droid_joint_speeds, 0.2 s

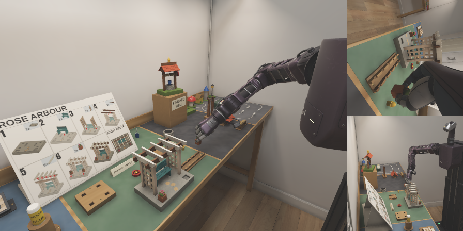R joints 51 73 -86 126 21 -28 1, 426 -195 77, 55 -17 -82, 31 95 1, 6, tips 13 27 104, 13 54 105, 6 38 53, -8 34 48, -17 32 45. Torso joints 743. Base. Camera 285 479 471, 33 -86 -38, -94 -35 -3

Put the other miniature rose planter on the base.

[-0.16, -0.72, 0.14, 0.18, -0.39, -0.87, 0.32, 1.00, 0.000, 0.000, 0.000, 0.000, 0.000, 0.000, 0.000, 0.000, 0.000, 0.000, 0.000, 0.000, 0.000, 0.000, 0.000, 0.000, 0.000, 0.000, 0.00]
